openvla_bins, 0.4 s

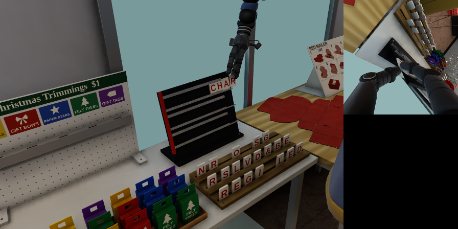R 271 -178 1182, -25 97 -2, -26 -8 -96, 23, tips 0 -10 175, 15 8 176, -15 63 178. Camera 627, -9 -90 -43

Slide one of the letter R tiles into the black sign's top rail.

116 133 122 136 144 135 13 128 128 128 128 128 128 128 128 128
